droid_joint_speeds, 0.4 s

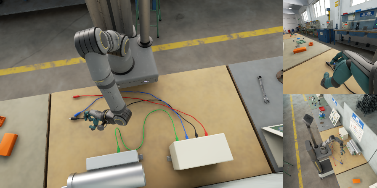R joints 28 33 26 122 109 -79 37, 363 -205 113, 32 -67 -67, -90 -44 2, 18, tips 14 18 90, 14 60 91, 5 37 62. Torso joints 577. Base. Camera 617 35 918, -41 5 -91, 19 98 -3

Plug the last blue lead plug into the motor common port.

[0.18, 0.30, -0.13, -0.24, 0.19, -0.08, 0.25, 0.78, 0.000, 0.000, 0.000, 0.000, 0.000, 0.000, 0.000, 0.000, 0.000, -0.001, 0.000, 0.000, 0.000]
